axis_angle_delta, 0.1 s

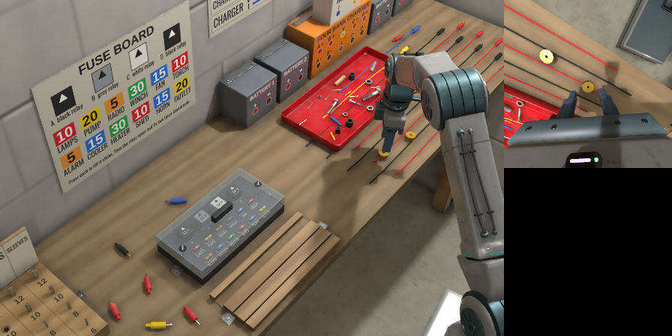R 452 -450 58, 1 0 -100, -44 90 0, 43. Base. Camera 123 705 1150, 37 -59 -72, -84 -54 1

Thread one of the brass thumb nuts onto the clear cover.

position: 0.0 -0.1 -1.4; rotation: -0.06 -0.02 1.00 5.1
base: 0.0 0.0 0.0
